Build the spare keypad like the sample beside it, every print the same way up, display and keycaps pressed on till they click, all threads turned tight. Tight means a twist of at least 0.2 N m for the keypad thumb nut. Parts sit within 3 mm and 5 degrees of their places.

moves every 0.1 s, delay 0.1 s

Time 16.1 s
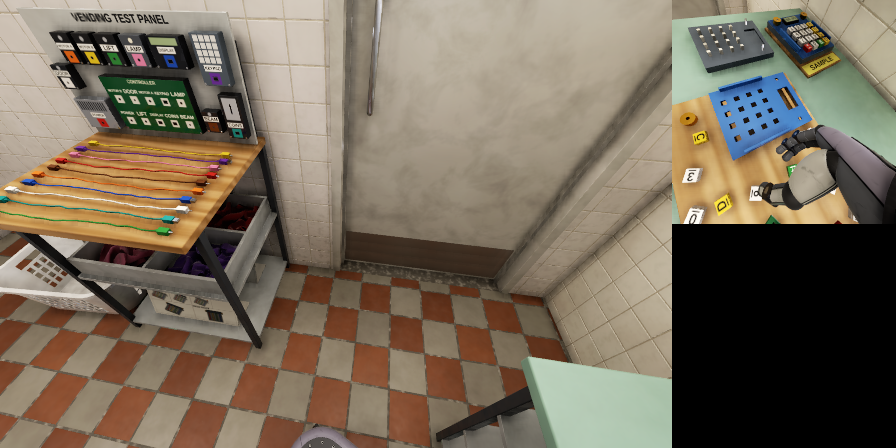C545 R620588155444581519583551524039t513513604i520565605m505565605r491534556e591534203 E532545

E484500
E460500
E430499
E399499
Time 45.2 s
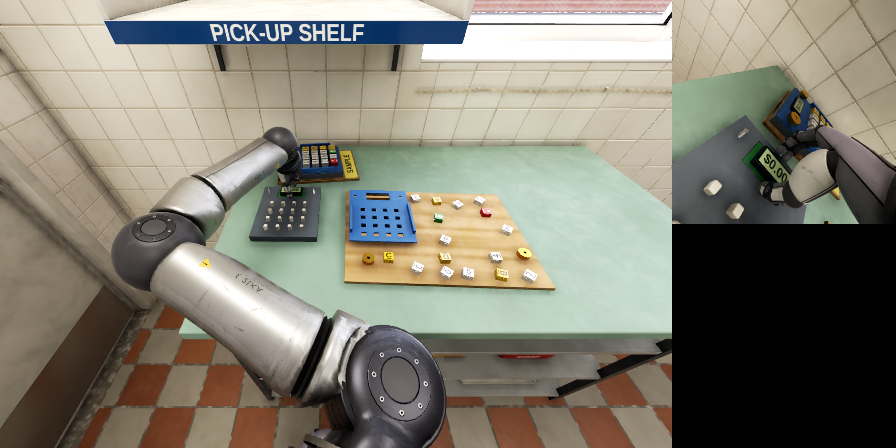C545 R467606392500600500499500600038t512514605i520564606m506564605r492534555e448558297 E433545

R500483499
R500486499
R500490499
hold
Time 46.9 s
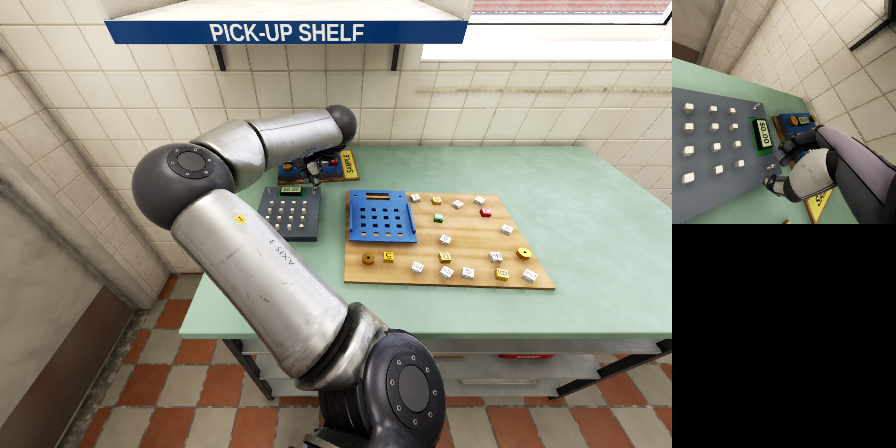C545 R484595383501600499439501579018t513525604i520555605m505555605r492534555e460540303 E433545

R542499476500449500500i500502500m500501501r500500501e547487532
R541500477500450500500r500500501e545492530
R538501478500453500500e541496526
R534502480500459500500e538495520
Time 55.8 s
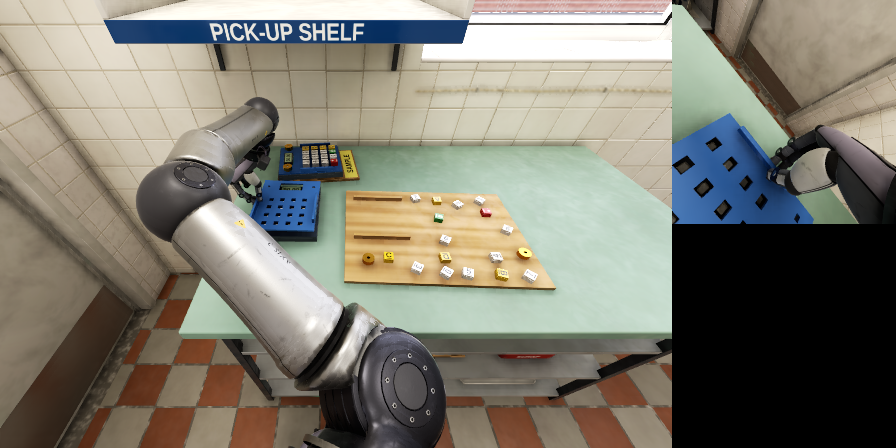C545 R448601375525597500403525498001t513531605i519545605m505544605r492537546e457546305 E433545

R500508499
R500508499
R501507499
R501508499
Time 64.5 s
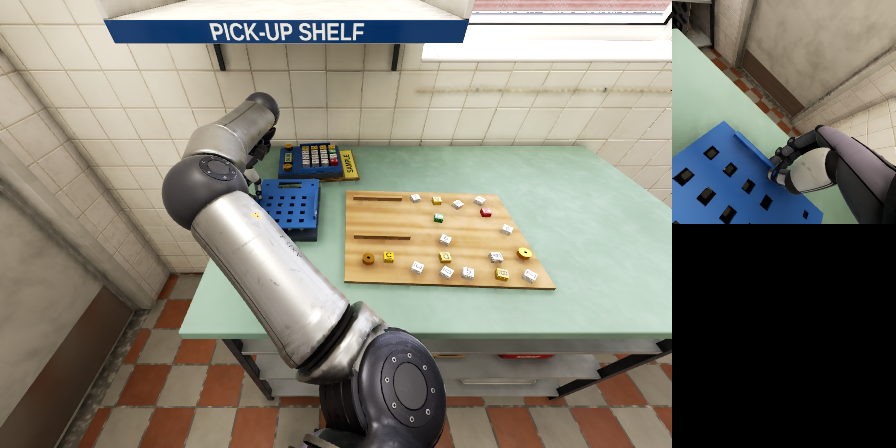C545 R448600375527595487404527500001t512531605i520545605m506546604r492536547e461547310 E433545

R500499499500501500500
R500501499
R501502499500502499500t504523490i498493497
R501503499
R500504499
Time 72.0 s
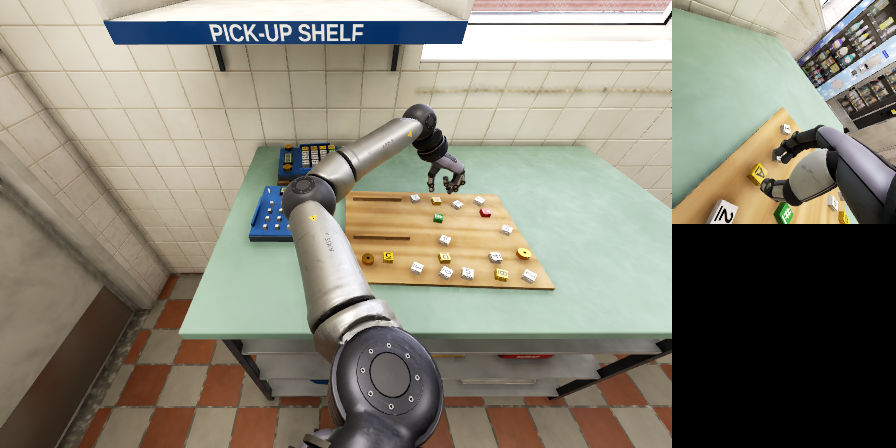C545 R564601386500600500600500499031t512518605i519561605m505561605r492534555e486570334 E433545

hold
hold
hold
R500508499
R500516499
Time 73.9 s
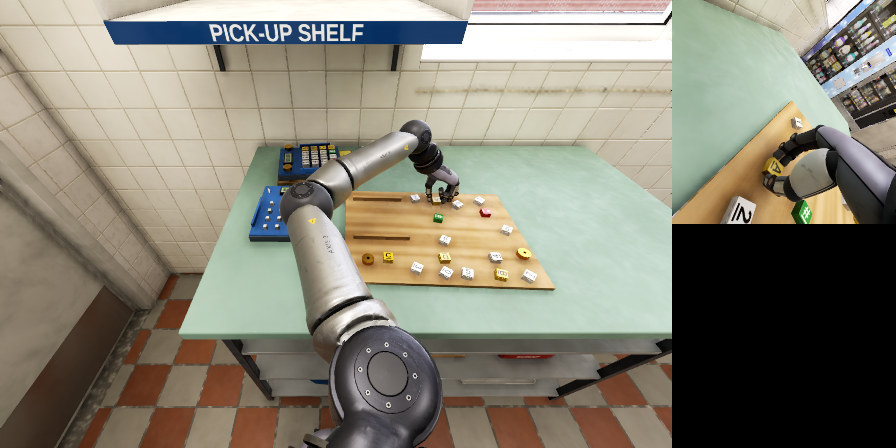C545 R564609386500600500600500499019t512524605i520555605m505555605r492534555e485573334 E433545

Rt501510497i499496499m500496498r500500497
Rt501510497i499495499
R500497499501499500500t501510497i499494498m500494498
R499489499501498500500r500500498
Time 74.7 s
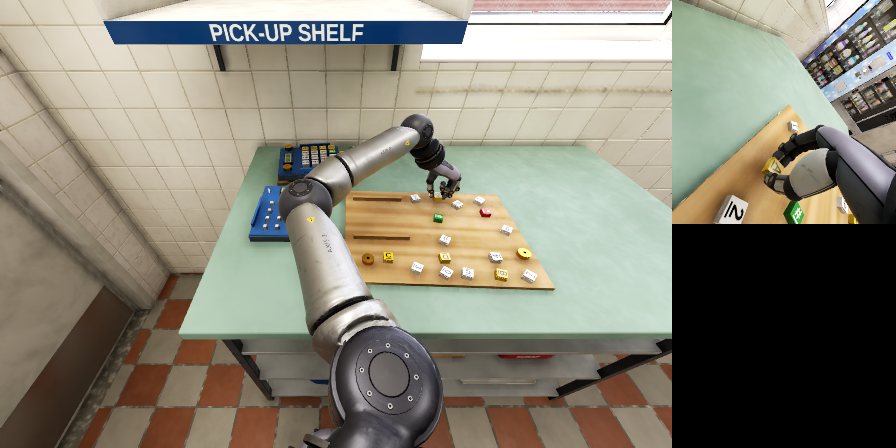C545 R563604386500600500600500503016t513525604i519554605m505554605r492534551e484571333 E433545

R467472496500456500500e469466480
R458479495500452500500e467463475
R453487495500451500500m499495498r500501498e470461472
R450492495500450500500e475461471
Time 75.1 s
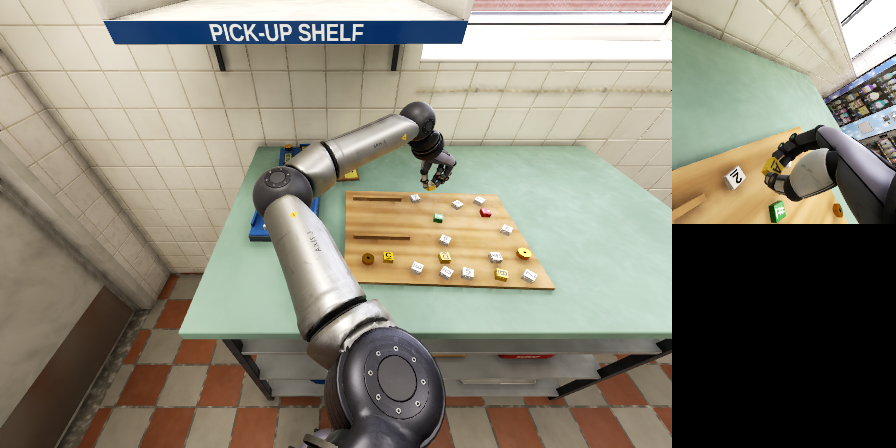C545 R553595385499600500587500550016t512526604i520554605m506554605r492534549e473558326 E433545

R449496495500450499500e481462472
R449498495500450499500e487464474
R449499495500450499500r500501499e492466476
R449499495500449500500e498469480
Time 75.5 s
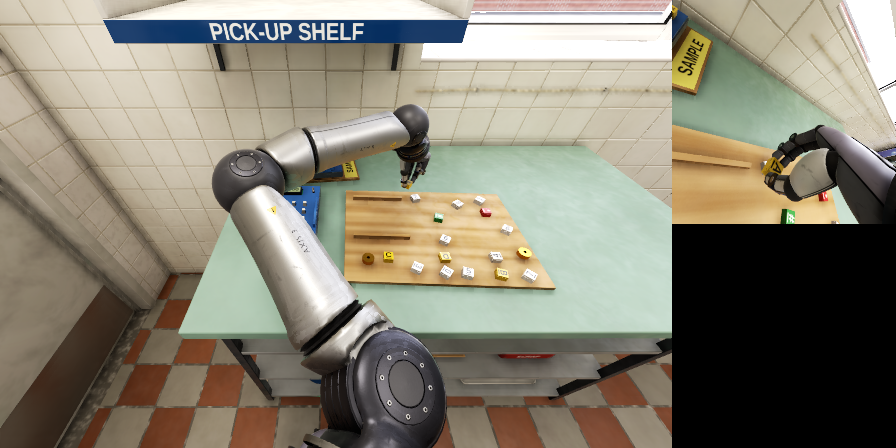C545 R539594384500600500555500583016t512526604i520554605m505554605r492535547e469549319 E433545

R449498495500449500500e501473483
R449499495500449500500e504476486
R449499495500449500500e506479489
R449499495501449500500e508482492
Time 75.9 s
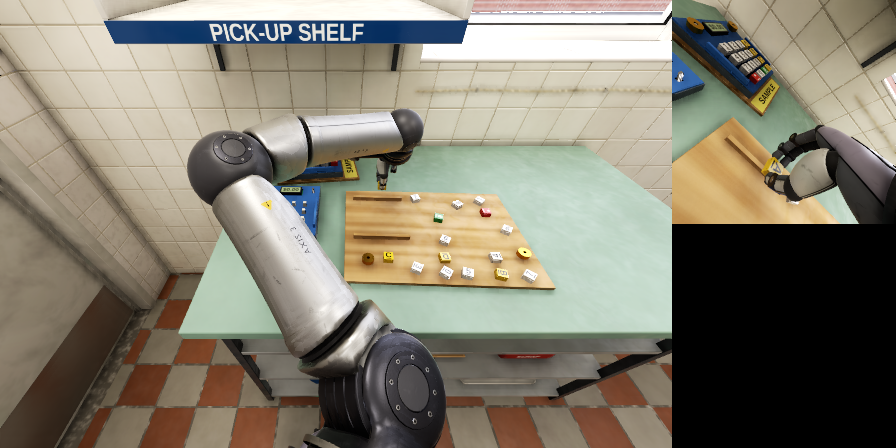C545 R522594382500600499498501600016t512526604i520554605m505554605r492536546e468539312 E433545

R449498495501449500500e508485495
R449499495500449500500e509489498
R449499495500449500500e509492500
R448499495500450501500e509495502
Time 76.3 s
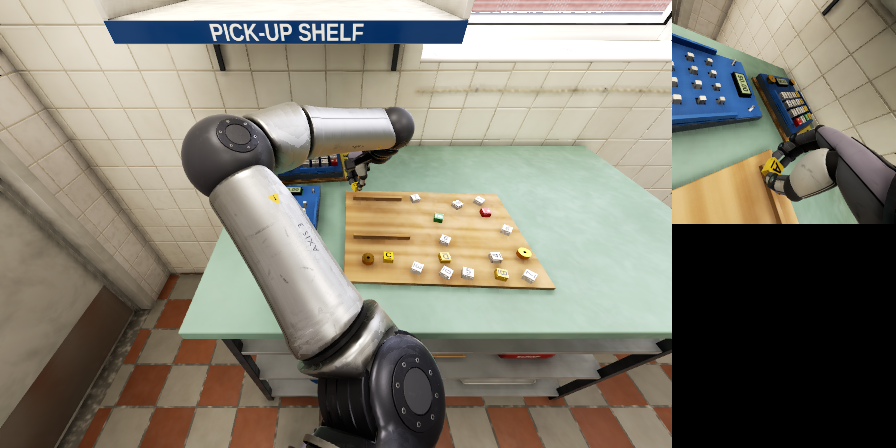C545 R508594381501600500452500588016t512526604i520554605m505554605r492536546e470535311 E433545

R449499495500450501500e508497504
R449500495500450501500e507501507
R450502495500450500500e506504509
R454506496500454500500e504507510
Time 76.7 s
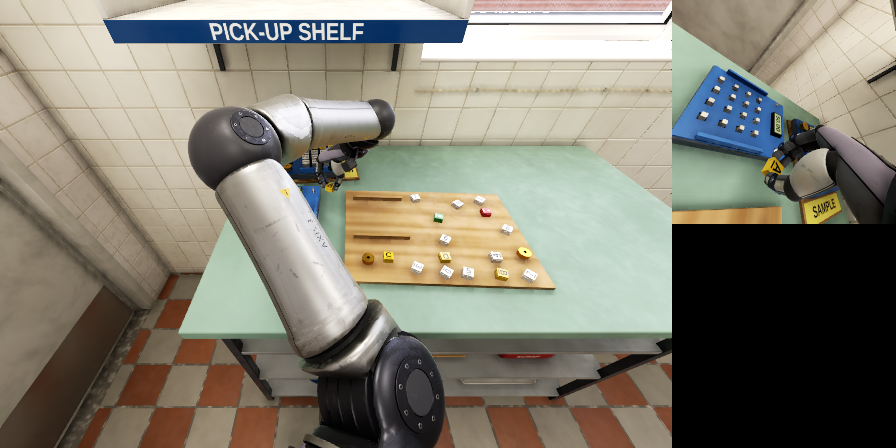C545 R492594380500600500414500551016t512526604i520554605m505554605r492536546e472534312 E433545

R461510496500460500500e503510511
R472514497500471501500e501511510
R482517497500482501500
R491513498500491501500
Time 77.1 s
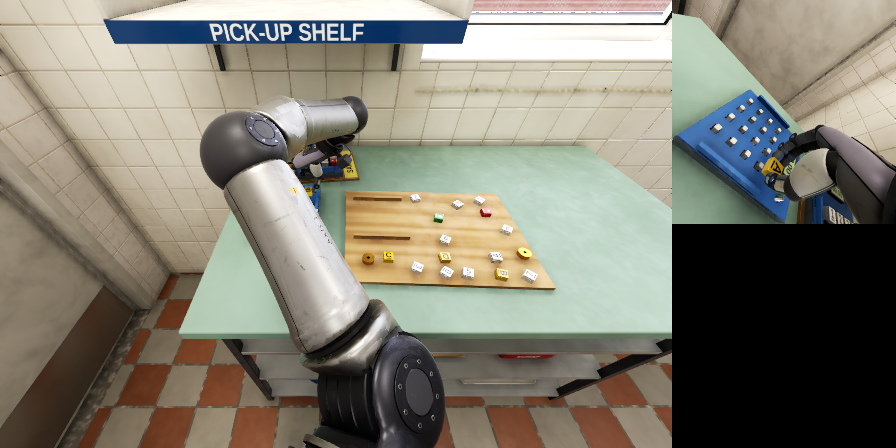C545 R478597379501600500400501505016t512526604i520554605m505554605r492536546e473538315 E433545

hold
R499503499
hold
hold
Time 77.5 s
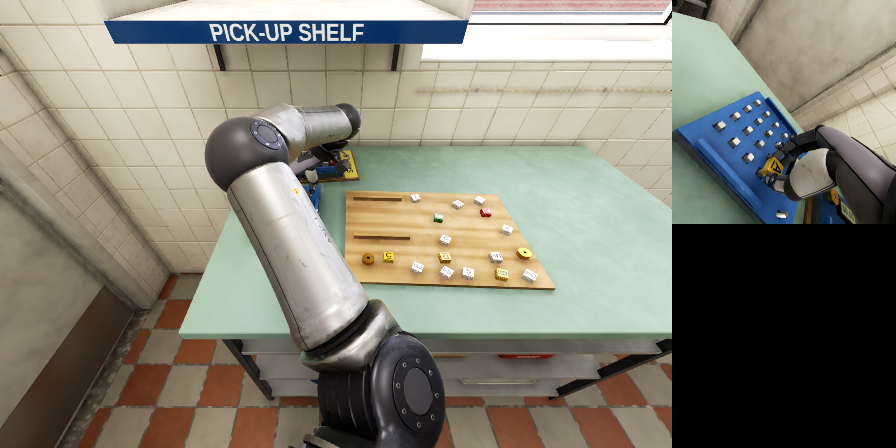C545 R477600378500600500400500500016t512526604i520554605m505554605r492536546e473538316 E433545

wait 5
R501499498
hold
hold
R500499499
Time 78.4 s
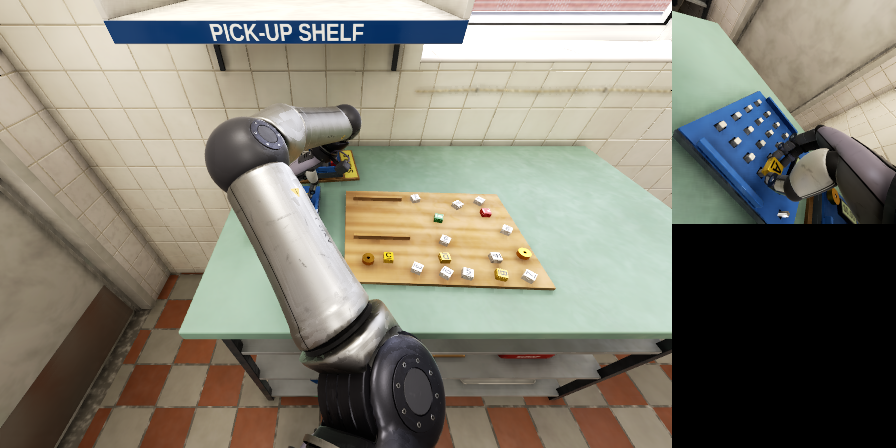C545 R477600378500600500400500500016t512526604i520554605m505554605r492536546e473538316 E433545

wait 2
R500501499500502500500
R500502499500505500500
R500504499
R500505499
R500507499
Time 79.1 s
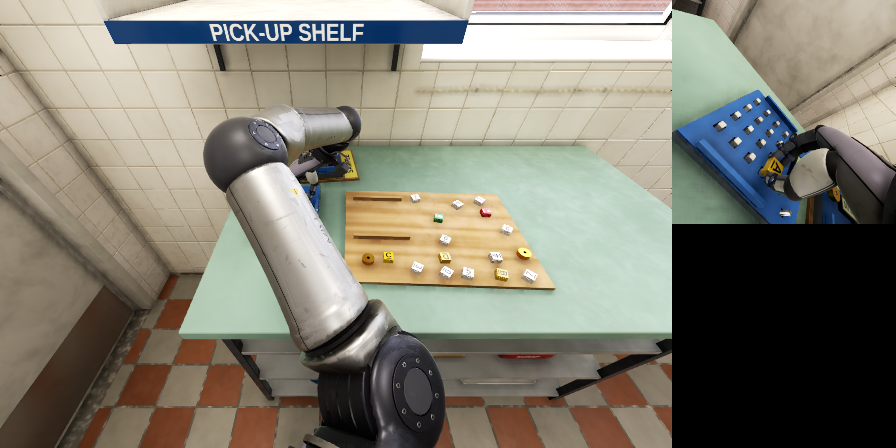C545 R477601378500600500400500504016t512526604i520554605m505554605r492536546e472538315 E433545

R500507499
R500505499t501509497i499494498
hold
hold
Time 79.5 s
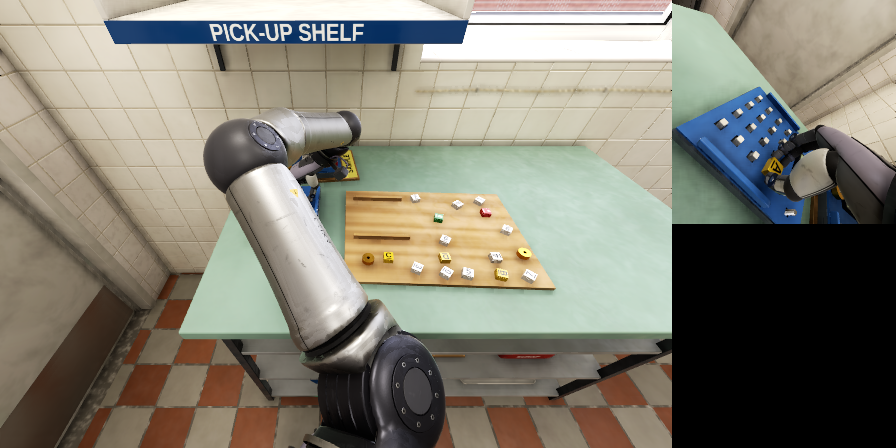C545 R477603378500600500400500505016t512525604i520554605m505554605r492536546e472539316 E433545

hold
R500500499t501507498i499496499m500496498
Rt500503500i500499500m500499500
Rt500499500i500501500m500501500
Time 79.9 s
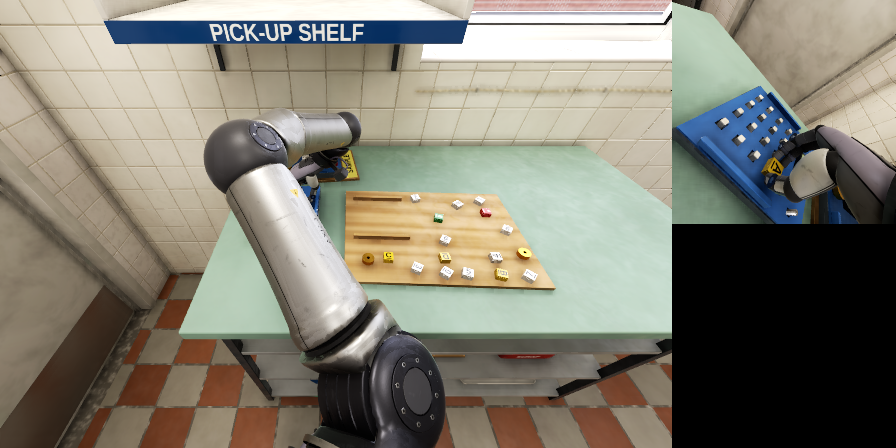C545 R477604378500600500400500505016t512525604i520553605m505554605r492536546e472539316 E433545

R500499499t500498500i500502500m500503500
R500498499t500497500i500503500m500504500
R500497499t500496500i500504500m500504500
R500494499t500496500i500505500m500504500r500499504
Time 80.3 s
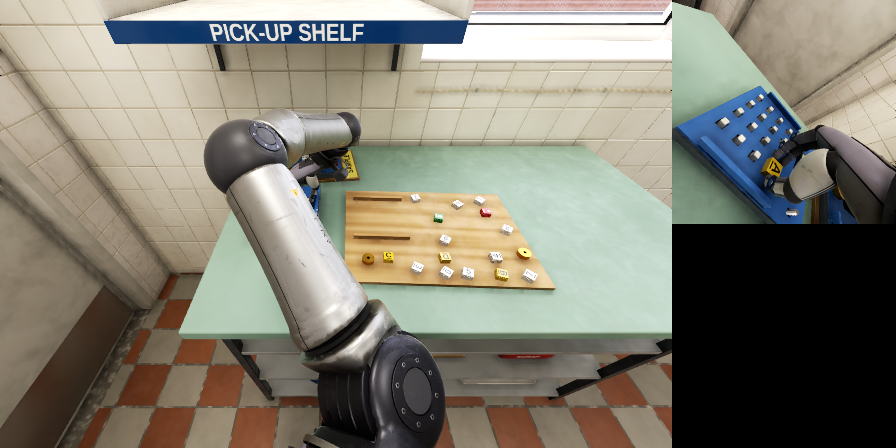C545 R477604378500600500400500505022t512522604i520556605m505557605r492536546e472539316 E433545

R500491499m500503500r500498505
R500488499t500498500r500498506
R500486499i500501500r500499505
R500489499
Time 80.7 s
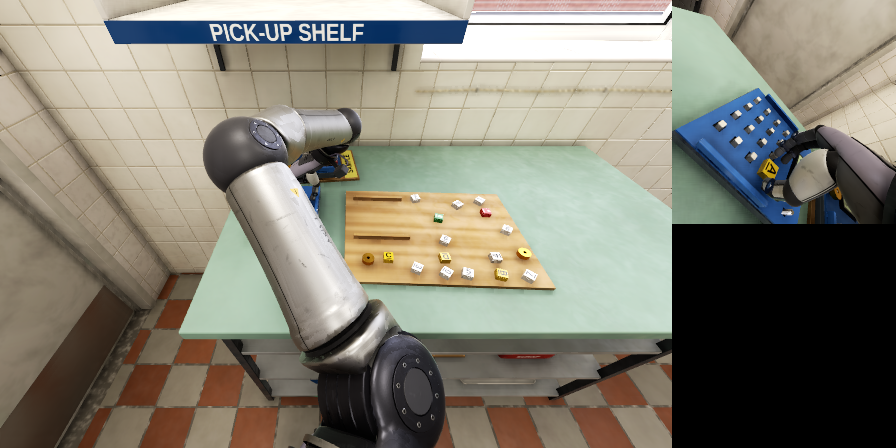C545 R477601378500600500400500505029t512518604i520560605m505561605r492534553e473538315 E433545

Ri500501500r500500502
hold
Rr500500501
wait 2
R509501499500497498500e501505504
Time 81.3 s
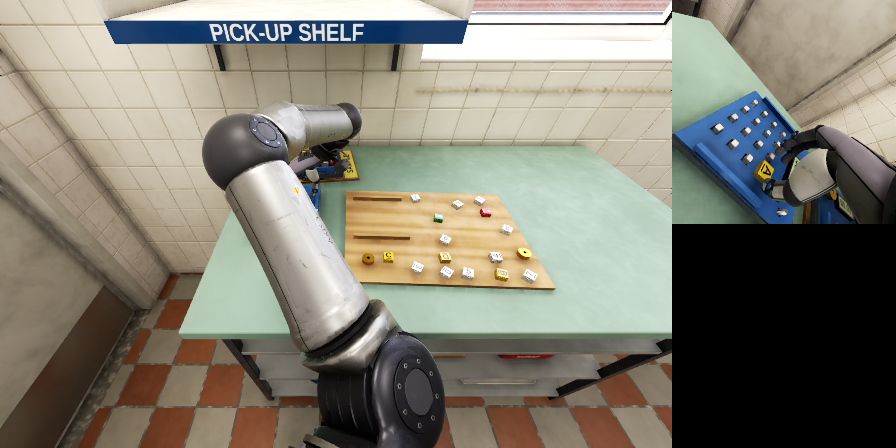C545 R477599378500600500400500505030t512518604i520561605m505561605r492534555e473537315 E433545

R518503499500495496500
R518506499500495496500
R512509499500497497500
R505511499
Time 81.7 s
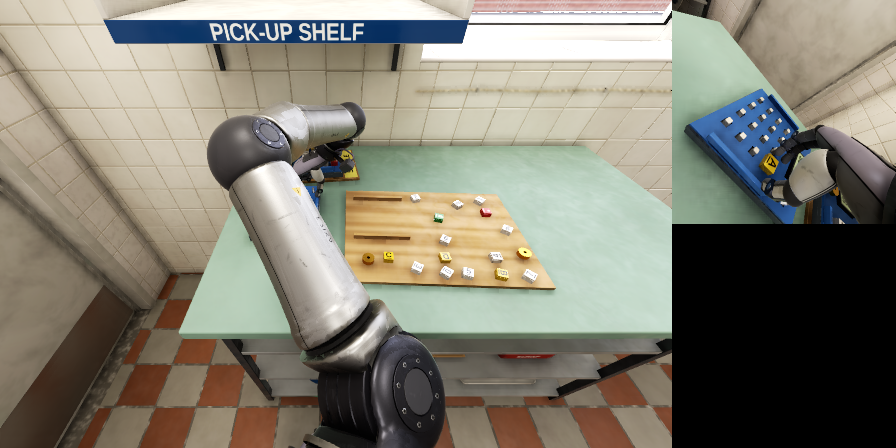C545 R481600378503600500400503501030t512518604i520561605m505561605r492534555e474538316 E433545

R502514499
R500515499
R501518499
R501518499i500501501m501502501
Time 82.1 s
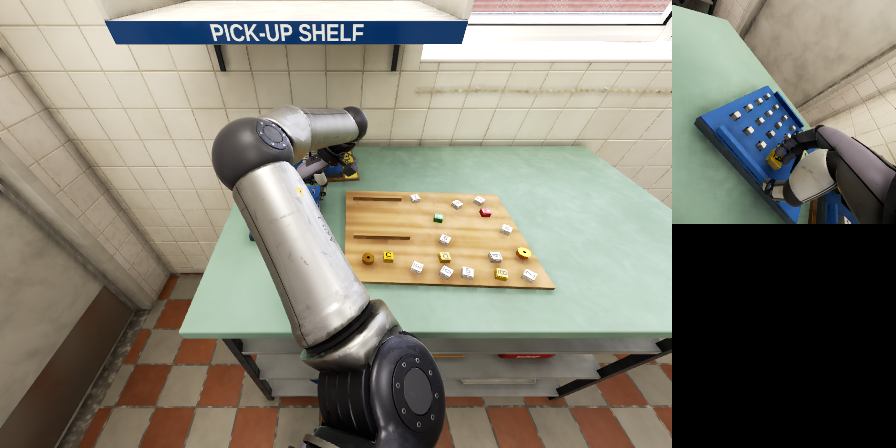C545 R482602379503600501400503500029t512518604i520560604m505560604r492534555e474539318 E433545

R502517500
Ri501503502m501504502
Rm501504503
Rm501505503
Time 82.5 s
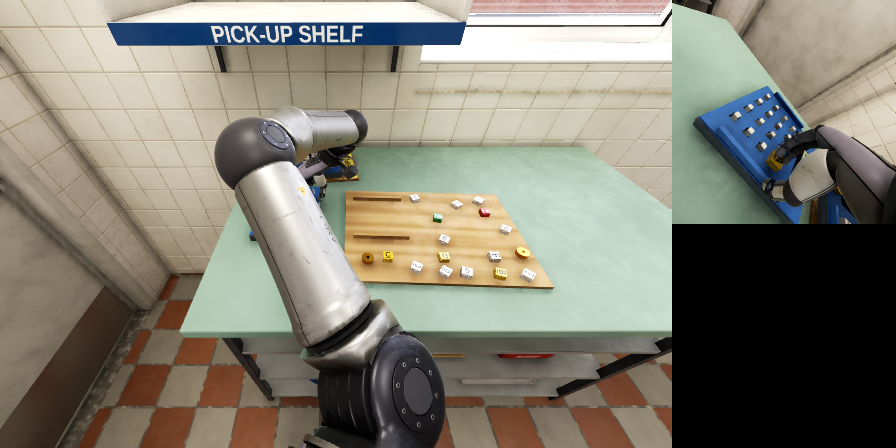C544 R481603379501600501400501500028t512518604i519559604m505559603r492534555e474539319 E433545

Ri501504502
R503515500i502505502m501506503
R502509500i502505503m501507504
R502503500498501497500i502505503e495503499
R501502499498508497500i502505502m501507503
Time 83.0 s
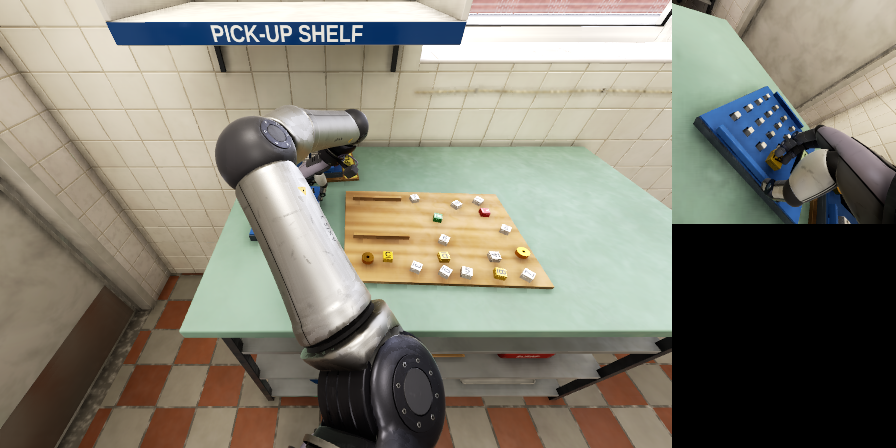C545 R482602379501600501400501500029t512518604i520560605m505560605r492534555e475539319 E433545

R500503497499515497500
R499503496499518497500
R499502495500517498500
R499494496499512498500
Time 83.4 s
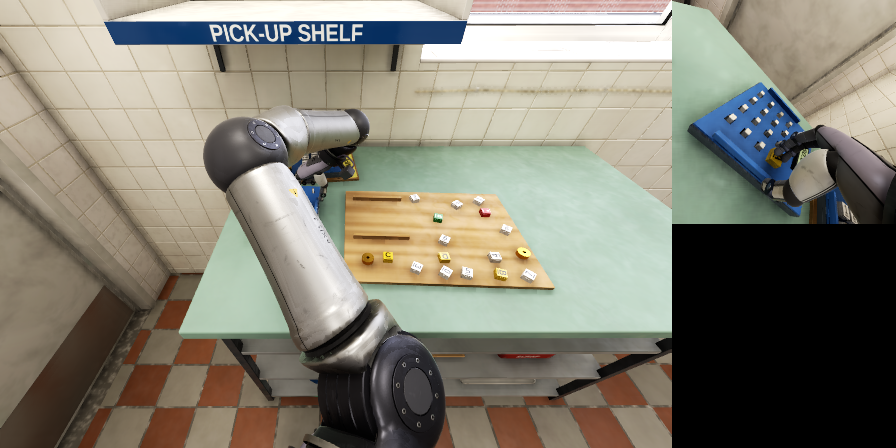C545 R482602378503600500401503513031t512518604i521561606m506563606r492534555e472538316 E433545

R499486497m500503501
R499484498500503499500i500501500m500501501e497496494
Ri499498499m499497499
Ri499497498m499496498
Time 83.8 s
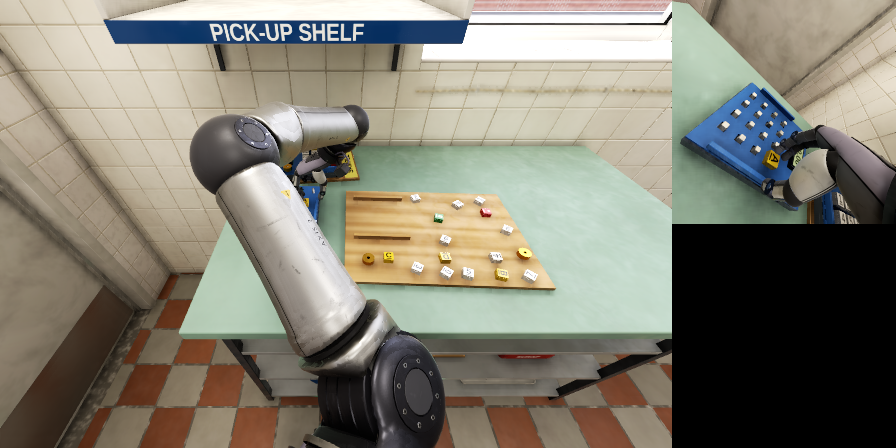C545 R482599377504600499402504521034t512518604i521564607m506565607r492534555e471536312 E433545

Ri499498499
Rm500498499
hold
R501498499
R506494500500501500500
R513490502500503500500
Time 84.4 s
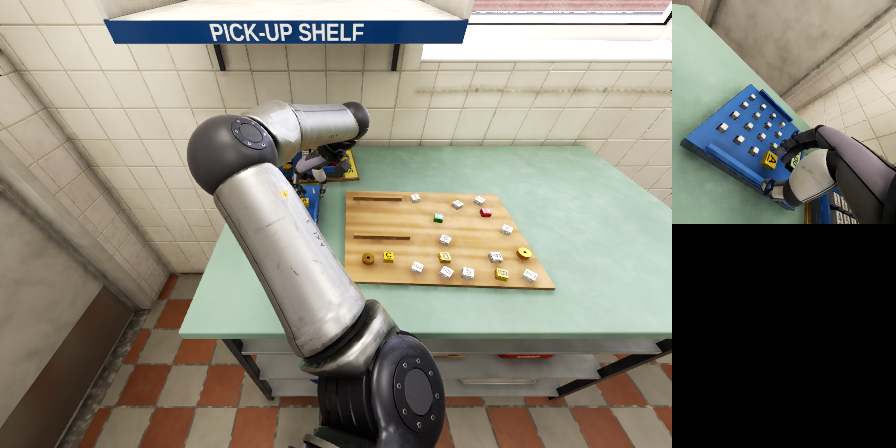C545 R482598377504600499402504521031t512518604i520561605m505561605r492534555e471536312 E433545

R520490503500512500500
R526492503500522501500
R532495504500533501500e499498497
R535496504500541501500e495500496
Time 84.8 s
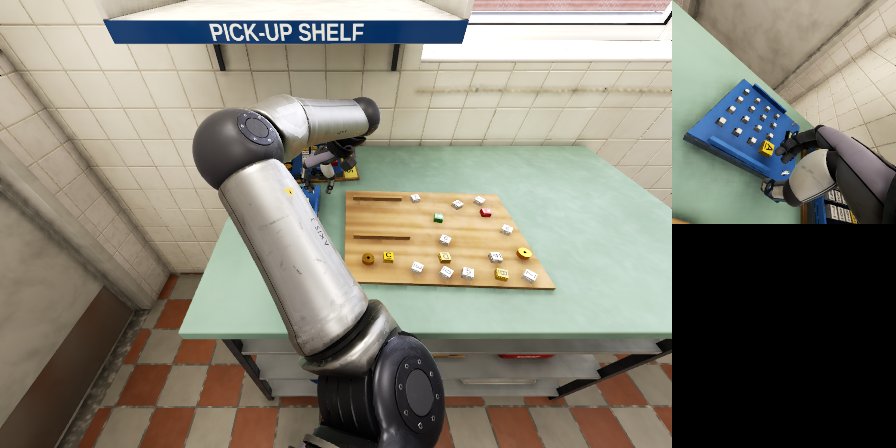C545 R488595378504600499406504535031t512518604i520561605m505561605r492534555e472535312 E433545

R538497505501545500500e492503496
R539498505501547500500e491504496
R540499505501547500500e490507497
R540499505501548500500e490509499
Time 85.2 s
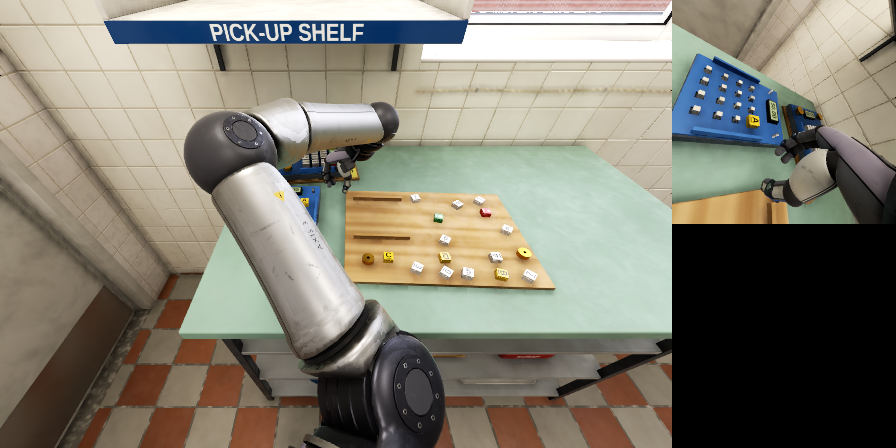C545 R500595380502600497432503573031t512518604i520561605m505561605r492534555e471535311 E433545

R540499505501547500500e490511500
R540499505501547500500e489514502
R540499504501547500500e490517504
R540499505501548500500e490520506
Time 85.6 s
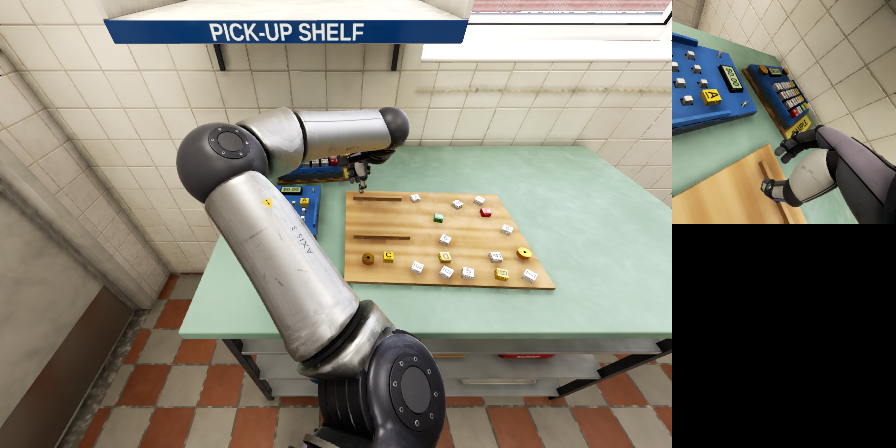C545 R512595382500600497476503597031t512518604i520561605m505561605r492534555e468538311 E433545

R540499505501548500500e492521508
R540499505501548499500e493525511
R540499505501547499500e496528514
R540499505501547499500e499532517
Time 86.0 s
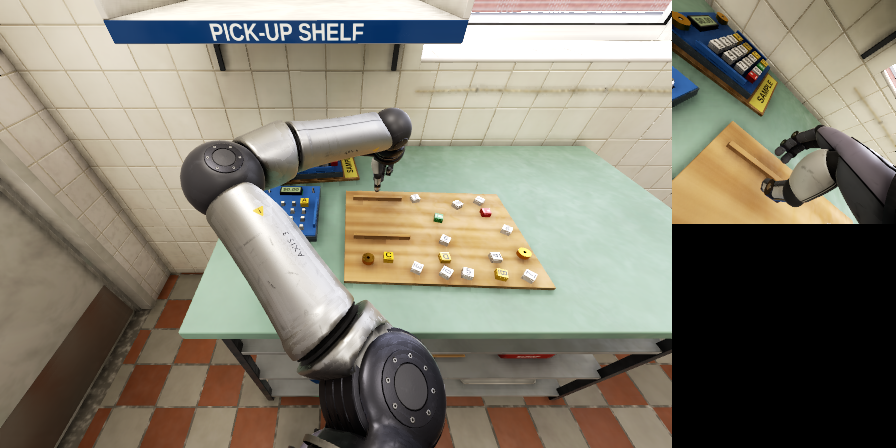C545 R525595384499600498527502596031t512518604i520561605m505561605r492534555e465544313 E433545

R540500505502548499500e504534520
R539500505502548499500e508536522
R539501505502548499500e514535524
R538502505501547499500e520536526
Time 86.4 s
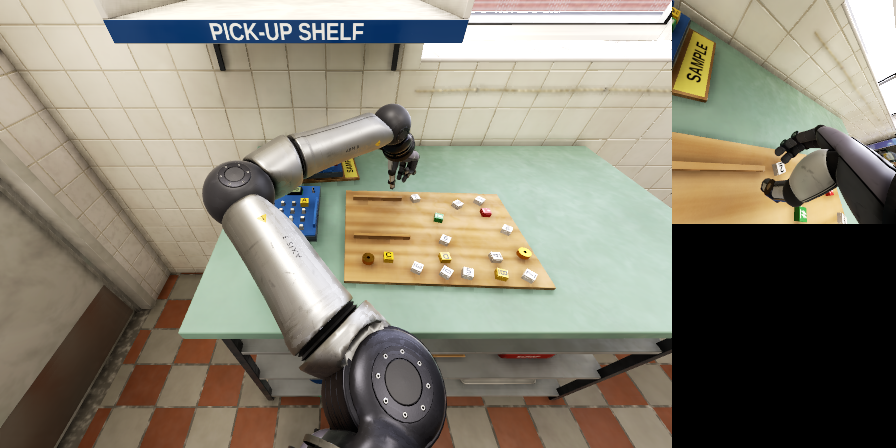C545 R538595386499600499574501567031t512518604i520561605m505561605r492534555e467557321 E433545

R535505504501543499500
R530507503501537499500
R522511502501527499500
R514514501501517499500
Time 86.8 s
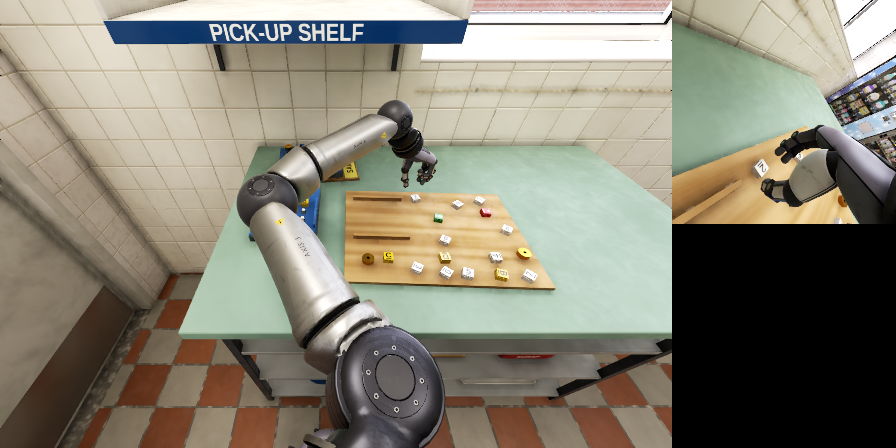C545 R548597388500600500595500531031t512518604i520561605m505561605r492534555e473565327 E433545

R508512500
hold
hold
R500500499
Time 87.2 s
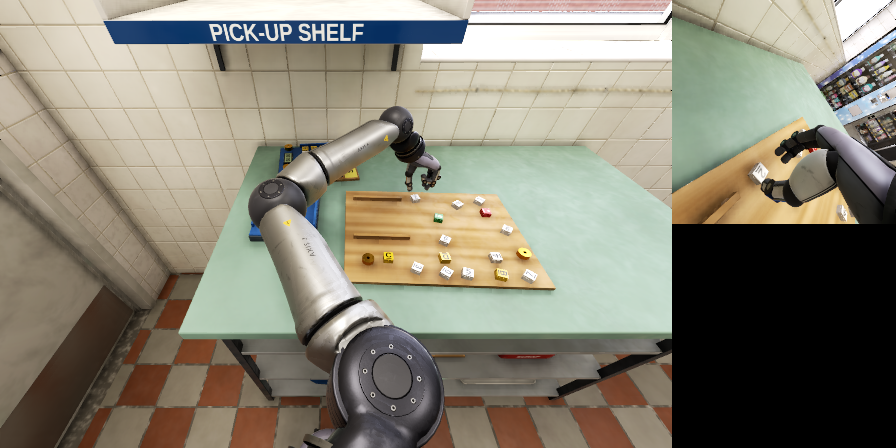C545 R550600388500600500597500524031t512518604i520561605m505561605r492534555e475568328 E433545

hold
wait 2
R500508499
R500516499
R500522499500499500500e498511500
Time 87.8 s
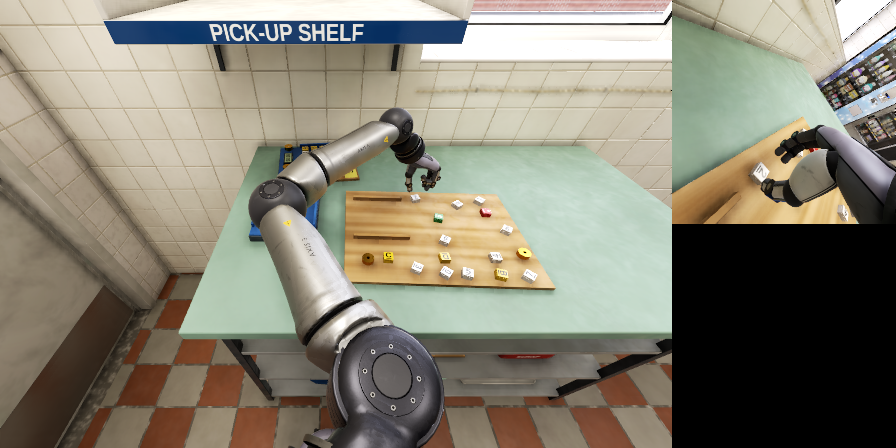C545 R550602388500600500597500524031t512518604i520561605m505561605r492534555e474568328 E433545

R499522499e498512500
R499516499
hold
hold
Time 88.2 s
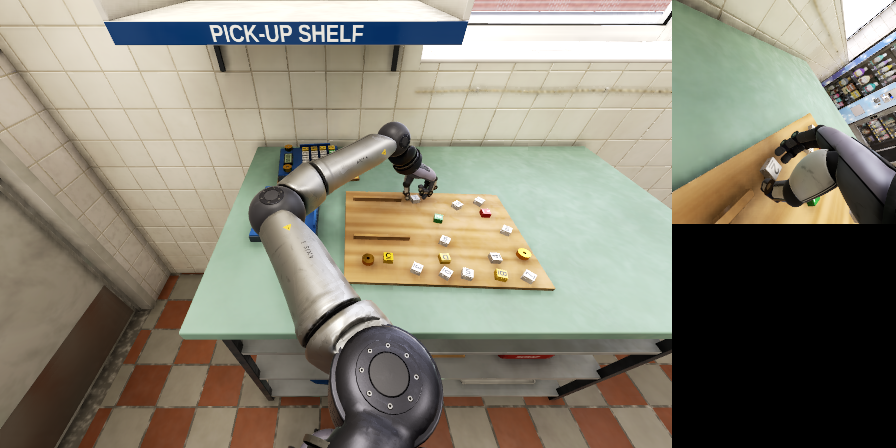C545 R550608388500600500597500525031t512518604i520561605m505561605r492534555e474571328 E433545

hold
hold
Rt501503500i500496500m500496500
Rt501504500i500495500m500495500
Ri500495500m500495500
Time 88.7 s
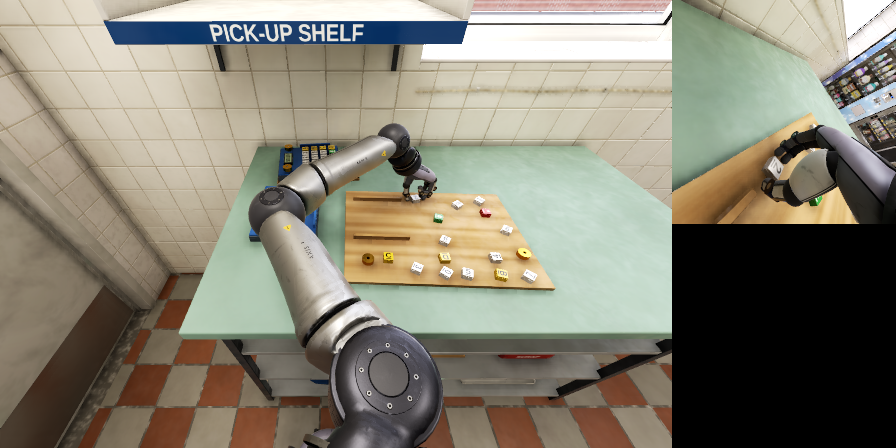C545 R550609388500600500597500525027t512519604i520559605m505559605r492534555e474572328 E433545

Rt500504500i500495500m500495500
Ri500495500m500496500
Rt500504500m500497500
Rt500500499i500499500m500499500
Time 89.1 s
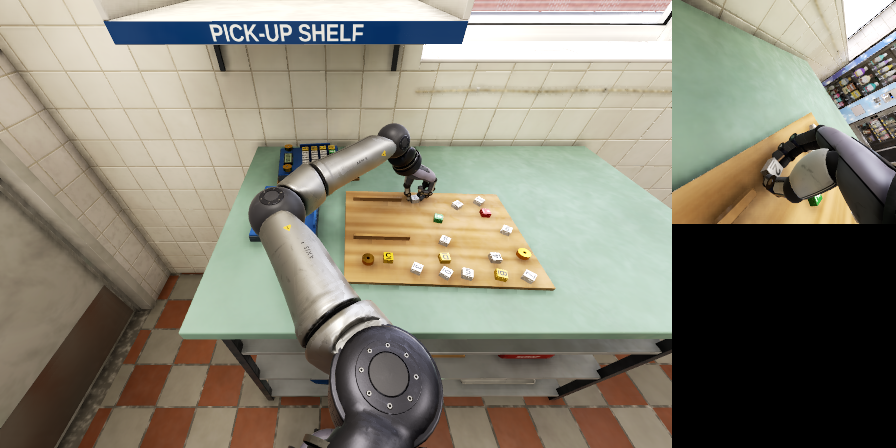C545 R550609388500600500597500525018t513523604i520554606m505554605r492534555e474572328 E433545

Rt500505499i499498499m500498499r500500499
Rt501509497i499496498m500496498r500500497
Rt501511497i499495498m500495498
R500497500
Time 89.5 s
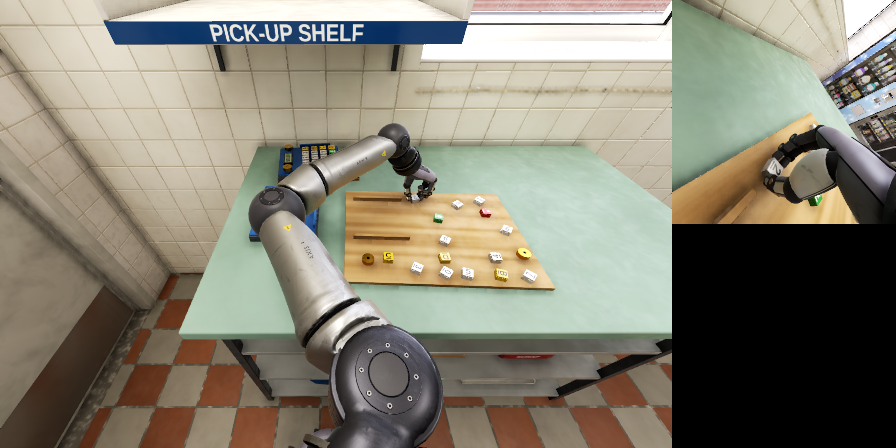C545 R550609388500600500597500525016t513524604i520553605m505553605r492534554e474572328 E433545

R500489499500499500500i500495499r500500498
R499479499500496500500t501509498r500500498
R494470498500486500500r500500498
R486465498500474500500e490472490
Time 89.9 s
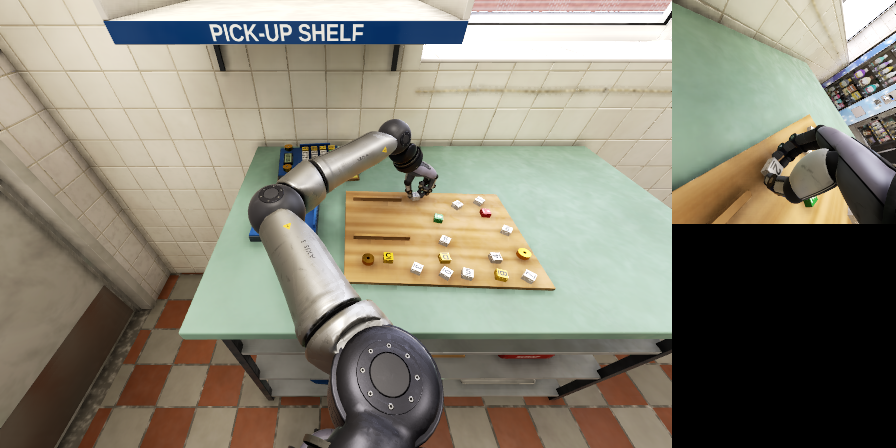C545 R550604388500600500596500529016t513524604i520553605m506553605r492534551e473569328 E433545

R473467496500463500500r500500498
R462472495500456500500
R453480494500452500500e477458470
R448487494500450500500m499495498r500501498e480460469
